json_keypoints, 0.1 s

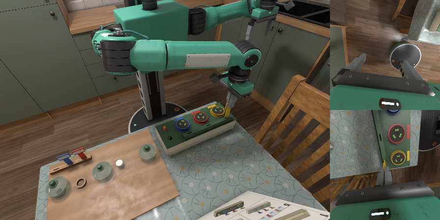R 573 109 169, 0 0 -100, -100 1 0, 2. L 338 442 285, 0 1 -100, 0 -100 -1, 110. Camera 913 -303 635, -66 26 -71, 42 91 -6
{"right": {"points": [572.5, 108.4, 289.3, 583.4, 108.8, 169.3, 561.7, 109.1, 169.3]}, "left": {"points": [337.4, 441.3, 404.9, 337.7, 377.1, 284.5, 337.8, 507.1, 285.3]}}

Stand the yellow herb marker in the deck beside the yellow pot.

{"right": {"points": [573.0, 108.5, 284.2, 583.2, 109.0, 164.2, 563.2, 109.2, 164.1]}, "left": {"points": [337.5, 441.2, 404.9, 337.8, 377.0, 284.4, 337.9, 507.0, 285.3]}}
